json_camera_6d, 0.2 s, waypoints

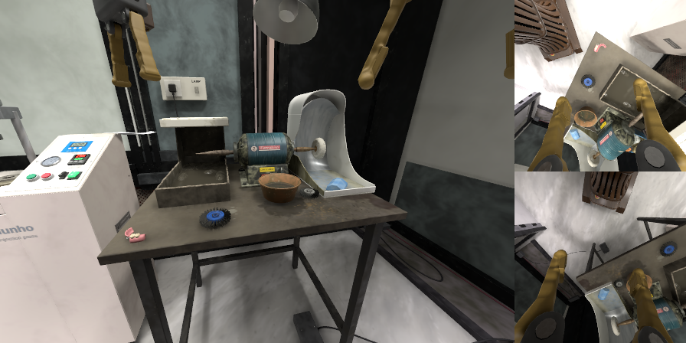R 180 -103 175, 1 95 32, -83 -17 53, 100. L -227 -175 316, 0 95 31, -83 -17 53, 100. Camera 255, -1 -95 -32
{"right": {"position": [0.180, -0.103, 0.175], "rotation": [-0.551, 0.272, -0.789, -0.834, -0.168, 0.525], "gripper": 0.100}, "left": {"position": [-0.227, -0.175, 0.316], "rotation": [-0.551, 0.257, -0.794, -0.834, -0.165, 0.526], "gripper": 0.100}}

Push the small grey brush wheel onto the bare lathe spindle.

{"right": {"position": [0.181, -0.102, 0.175], "rotation": [-0.551, 0.272, -0.789, -0.834, -0.168, 0.525], "gripper": 0.100}, "left": {"position": [-0.226, -0.174, 0.316], "rotation": [-0.551, 0.257, -0.794, -0.834, -0.165, 0.526], "gripper": 0.100}}
